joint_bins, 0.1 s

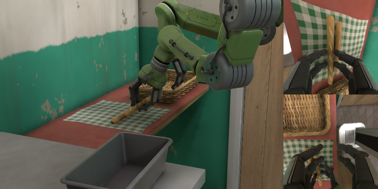R joints -14 -46 71 83 128 138 -34, 355 -129 99, 0 0 -100, -100 7 0, 37, tips 18 -27 147, 18 26 146, -18 26 146, -18 -27 147. L joints -44 -25 37 92 132 99 10, 420 -17 50, 47 -2 -88, 88 -4 47, 15, tips 18 14 147, 18 -16 146, -18 -16 146, -18 15 146. Torso joints 810. Base. Camera -115 1181 452, 39 -88 -27, -92 -40 -2

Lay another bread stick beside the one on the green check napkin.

128 128 128 128 128 128 128 76 128 128 128 128 128 128 128 128 128 128 128 128 130 131 124 124 131 122 130 0 128 128 128 128 128 128 128 128 128 128 128 128 128 128 128 128
